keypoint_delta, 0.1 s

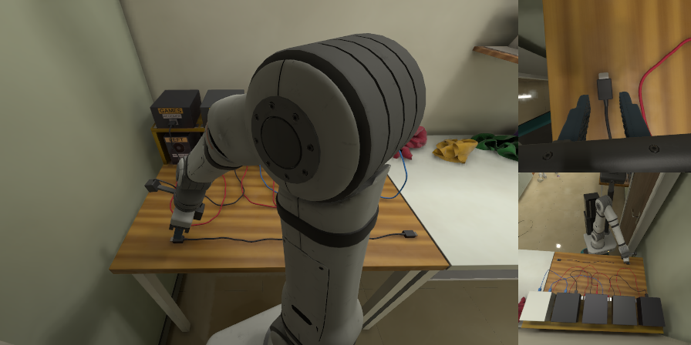R -225 518 355, -38 93 -1, -2 0 100, 33. Base. Head -21 41. Camera 1359, 0 66 76, 100 0 0

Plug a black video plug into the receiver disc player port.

R491523500499501500500501500
